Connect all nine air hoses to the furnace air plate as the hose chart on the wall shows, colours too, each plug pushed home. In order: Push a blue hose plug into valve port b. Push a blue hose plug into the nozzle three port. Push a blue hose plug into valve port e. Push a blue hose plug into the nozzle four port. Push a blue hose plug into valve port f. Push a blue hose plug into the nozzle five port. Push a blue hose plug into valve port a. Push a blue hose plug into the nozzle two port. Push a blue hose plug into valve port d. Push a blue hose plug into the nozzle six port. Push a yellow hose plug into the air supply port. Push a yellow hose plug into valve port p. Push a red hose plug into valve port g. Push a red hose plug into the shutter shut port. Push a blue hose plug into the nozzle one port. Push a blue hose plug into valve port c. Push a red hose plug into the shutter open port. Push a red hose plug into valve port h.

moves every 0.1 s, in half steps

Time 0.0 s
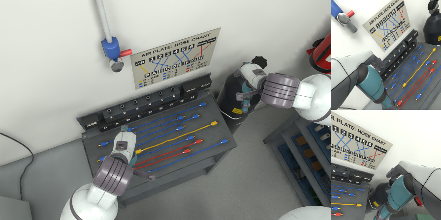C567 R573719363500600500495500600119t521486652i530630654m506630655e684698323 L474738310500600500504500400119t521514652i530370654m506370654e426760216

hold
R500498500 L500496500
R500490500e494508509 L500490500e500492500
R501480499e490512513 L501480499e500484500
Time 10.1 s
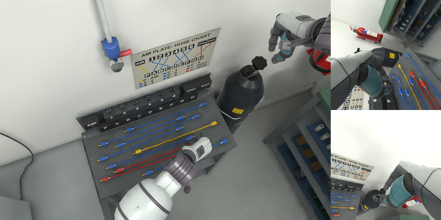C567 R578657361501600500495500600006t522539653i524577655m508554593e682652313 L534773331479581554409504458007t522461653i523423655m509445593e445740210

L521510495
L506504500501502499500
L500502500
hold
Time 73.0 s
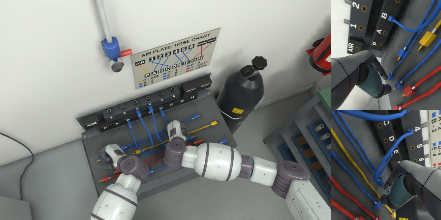C567 R529816358553581526462496592006t521539653i524577655m508554593e623761292 L437817320444580479540504409007t521461653i523422655m509445593e437761199

R467500540e461490512 L483500543
R469498524 L488498530
R477498510 L494498515
R485498500
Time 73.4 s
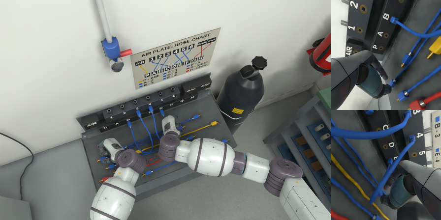C567 R523816363553581526461495592006t521539653i524577655m508554593e616760293 L435817326444580479540504408007t521461653i523422655m509445593e439760205

L502500501
R496498499
hold
hold
R500508500500502500500 L500508500503500499500
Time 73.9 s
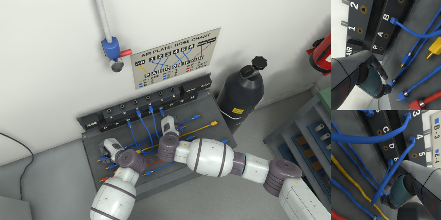C567 R522816363552581526461495592006t521539653i524577655m508554593e615760293 L435817326444580479540504408007t521461653i523422655m509445593e439760205

R500514500 L502514501503502499500
R501516498 L503516499
R501510496 L503512499
R504506491 L500508500
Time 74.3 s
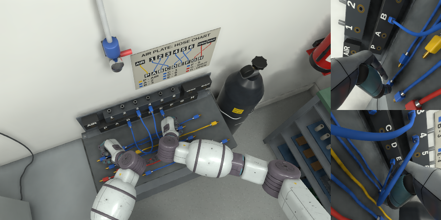C567 R522819362553581526462495592006t521539653i524577655m508554593e614761292 L436820326444581481539505408007t521461653i523422655m509445593e439761204

R506502490 L500506500
R505502493 L500504500
R501504498 L500504500
R497508503 L500504500
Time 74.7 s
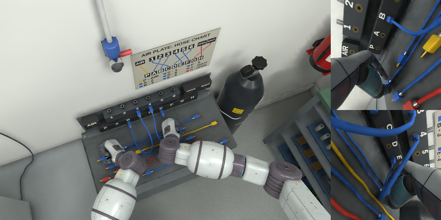C567 R523819361552581526462495592007t521539653i524577655m508554593e615761292 L436821326444581481539505408007t521461653i523422655m509445593e440761204

R498508506 L499504502
R499508504 L500506500
R500508500 L500506500
L500504500
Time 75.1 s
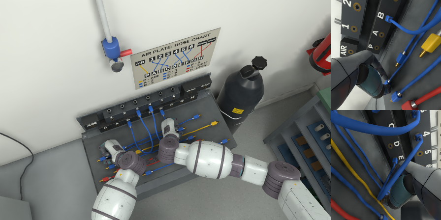C567 R522821361553581526462495592007t521539653i524577655m508554593e614762291 L436822326444581481539505408007t521461653i523422655m509445593e440762204

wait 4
Ri500499500 Lt500498499i500501500
Rt500504500i500495500 Lt500494500i500504501
Li500504500
Ri500495500 Li500505500
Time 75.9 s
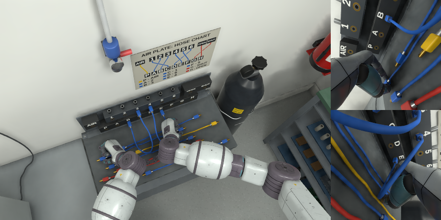C567 R522821361553581526462495592003t521541653i524575655m508554593e614762291 L436822326444581481539505408003t521458654i524424656m509445593e440762204

Rt501505499i501493498 Lt501494498i501508497
Rt502520493i504479492m501500497 Lt503480492i504522492m500500497
Rt504533487i506467485m501500496 Lt504468486i506533485m500501496
Rt503530489i505471488 Lt504474490i505525490
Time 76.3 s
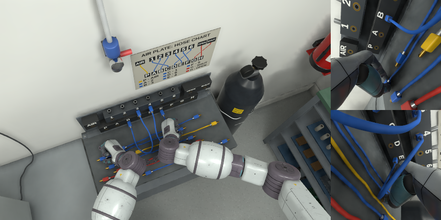C567 R523821361553581526462495592000t521542653i525572655m509554590e614762291 L436822326444581481539505408000t521456653i525427655m509445590e440762204

Rt503522492i503478491m500500496 Lt503482494i503519493m500500496
R500502500t503516495i501483494m500500496 Lt503483494m500500496
R500500500t504517495i502483494m500500496 Lt504480493i500523491m500500496
R500490500m500500496 L501492498t505476491i503526489m500500496
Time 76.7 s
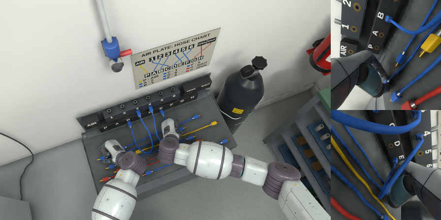C567 R523821361552581526462495592001t519542653i524572655m509554585e614762291 L436822326444581481539505408000t520456653i525426655m509446586e440762204

R501480498m500500496 L501480496t505481494i503520493m500500496
R501472496m500500496 L501472496t505485495i503516494m500500496
R502474494m500500496e507490509 L502474494m500500496e487490499
R501486496m500501497 L501484496m500499497
